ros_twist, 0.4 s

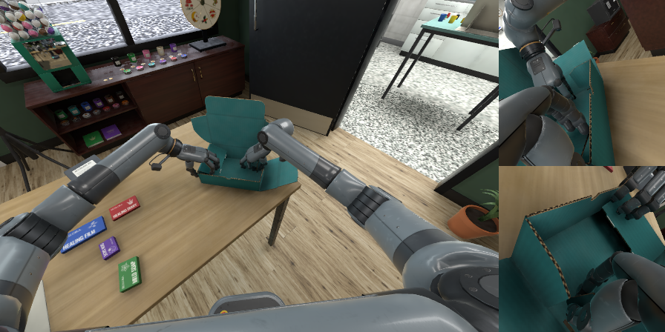R 622 -96 27, 14 -20 -97, 7 98 -19, 23, tips 26 44 121, 25 59 122, 6 110 122, -15 75 121. L 580 121 74, 0 -15 -99, -6 99 -15, 51, tips 19 -12 124, 26 -69 123, 6 -89 124, -16 -84 121. Base. Head -6 50. Camera 123 -6 642, 64 -6 -77, -10 -100 0

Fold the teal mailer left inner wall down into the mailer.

right_twist: {linear: {x: 0.000, y: 0.000, z: 0.000}, angular: {x: 0.00, y: 0.00, z: 0.00}}
right_gripper: {position: 0.008}
right_thumb: {thumb_x: 0.000, thumb_y: 0.000, thumb_z: 0.000}
right_index: {index_x: 0.000, index_y: 0.000, index_z: 0.000}
right_middle: {middle_x: 0.000, middle_y: 0.000, middle_z: 0.000}
right_ring: {ring_x: 0.000, ring_y: 0.000, ring_z: 0.000}
left_twist: {linear: {x: -0.001, y: -0.005, z: -0.024}, angular: {x: 0.19, y: 0.02, z: -0.07}}
left_gripper: {position: 0.008}
left_thumb: {thumb_x: 0.002, thumb_y: -0.015, thumb_z: -0.007}
left_index: {index_x: -0.003, index_y: 0.020, index_z: -0.002}
left_middle: {middle_x: 0.000, middle_y: 0.021, middle_z: -0.001}
left_ring: {ring_x: 0.002, ring_y: 0.023, ring_z: 0.000}
cmd_vel: {linear: {x: 0.000, y: 0.000}, angular: {z: 0.005}}
head: {pan: 0.00, tilt: 0.00}
